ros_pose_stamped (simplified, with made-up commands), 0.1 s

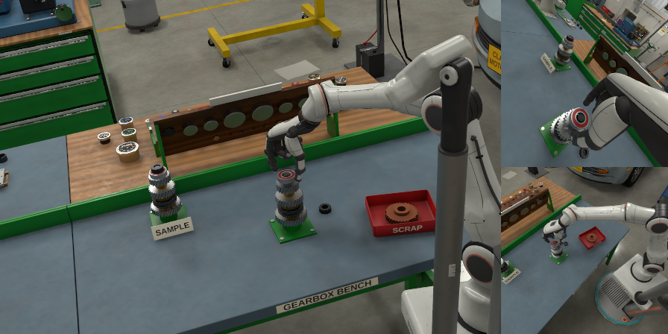R 582 418 217, -4 5 -100, 76 65 0, 47, tips 22 19 177, 21 113 178, 9 62 105, -14 57 93, -30 55 84. Base. Camera -1033 524 1249, 85 0 -53, -8 -99 -12
pose: {position: {x: 0.5824, y: 0.4179, z: 0.2170}, orientation: {x: -0.419, y: -0.907, z: -0.016, w: 0.030}}
gripper: {position: 0.0467}
thumb: {thumb_x: 0.0216, thumb_y: 0.0193, thumb_z: 0.1769}
index: {index_x: 0.0214, index_y: 0.1129, index_z: 0.1781}
middle: {middle_x: 0.0088, middle_y: 0.0617, middle_z: 0.1054}
ring: {ring_x: -0.0139, ring_y: 0.0566, ring_z: 0.0932}
little: {little_x: -0.0305, little_y: 0.0554, little_z: 0.0844}
base: {forward: 0.0000, left: 0.0000, turn_left: 0.000}

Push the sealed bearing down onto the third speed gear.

pose: {position: {x: 0.5824, y: 0.4182, z: 0.2281}, orientation: {x: -0.419, y: -0.908, z: 0.001, w: 0.000}}
gripper: {position: 0.0470}
thumb: {thumb_x: 0.0216, thumb_y: 0.0195, thumb_z: 0.1769}
index: {index_x: 0.0213, index_y: 0.1122, index_z: 0.1782}
middle: {middle_x: 0.0088, middle_y: 0.0616, middle_z: 0.1055}
ring: {ring_x: -0.0139, ring_y: 0.0567, ring_z: 0.0936}
little: {little_x: -0.0302, little_y: 0.0554, little_z: 0.0844}
base: {forward: 0.0001, left: 0.0001, turn_left: 0.000}
